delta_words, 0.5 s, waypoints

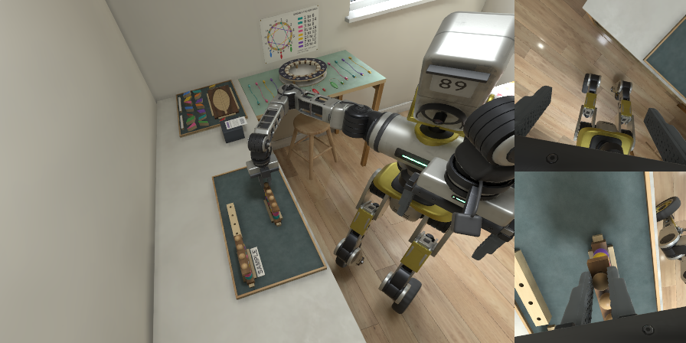R -80 764 660, 0 100 0, 96 0 27, 18. L 248 424 228, 0 100 0, -67 0 74, 110. Base. Camera 891, -11 72 69, 99 15 0

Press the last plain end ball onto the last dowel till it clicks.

R down 13 away 1 tipaway 0 close 9 L right 0 B500500500
